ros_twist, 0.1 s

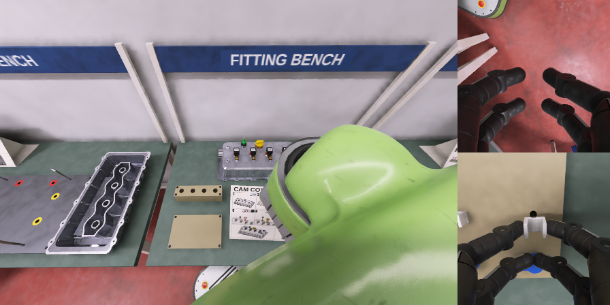R -50 -737 54, 0 0 -100, 62 79 0, 17, tips 19 -15 146, 18 18 147, -18 6 143, -18 -7 143. L 151 489 168, 0 0 -100, -41 91 0, 16, tips 18 16 147, 18 -16 147, -18 -16 147, -18 17 147. Base. Head -38 52. Camera 89 -49 814, 49 -38 -78, -61 -79 0

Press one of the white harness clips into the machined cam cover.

right_twist: {linear: {x: 0.032, y: 0.013, z: 0.010}, angular: {x: 0.00, y: 0.00, z: 0.00}}
right_gripper: {position: 0.002}
right_thumb: {thumb_x: 0.000, thumb_y: 0.000, thumb_z: 0.000}
right_index: {index_x: 0.000, index_y: 0.000, index_z: 0.000}
right_middle: {middle_x: 0.000, middle_y: 0.000, middle_z: 0.000}
right_ring: {ring_x: 0.000, ring_y: 0.000, ring_z: 0.000}
left_twist: {linear: {x: 0.000, y: 0.000, z: 0.000}, angular: {x: 0.00, y: 0.00, z: 0.00}}
left_gripper: {position: 0.017}
left_thumb: {thumb_x: 0.000, thumb_y: 0.000, thumb_z: 0.000}
left_index: {index_x: 0.000, index_y: 0.000, index_z: 0.000}
left_middle: {middle_x: 0.000, middle_y: 0.000, middle_z: 0.000}
left_ring: {ring_x: 0.000, ring_y: 0.000, ring_z: 0.000}
cmd_vel: {linear: {x: 0.000, y: 0.000}, angular: {z: 0.00}}
head: {pan: 0.00, tilt: 0.00}
